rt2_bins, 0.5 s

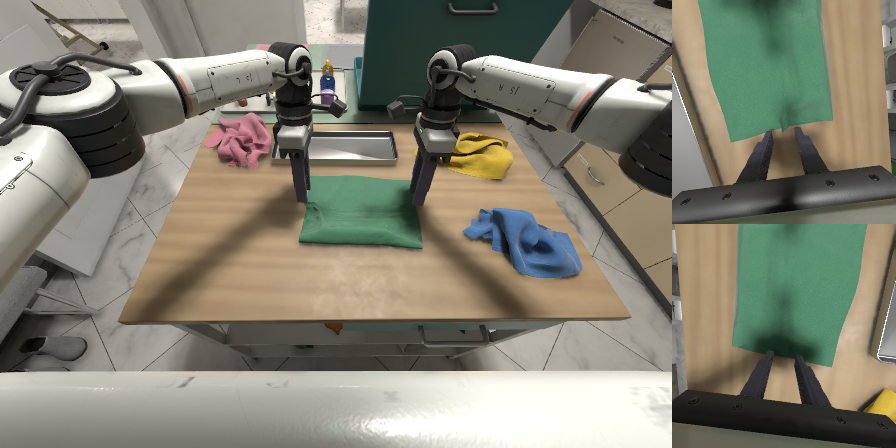R 540 -193 866, -20 0 -98, 98 -6 -20, 40. L 549 77 866, -21 0 -98, -98 7 21, 40. Base. Head 0 55. Camera 142 0 1311, 57 0 -82, 0 -100 0

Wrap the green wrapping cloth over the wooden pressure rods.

0 111 149 133 151 118 124 136 110 112 133 107 116 133 136 128 128 128 128 128
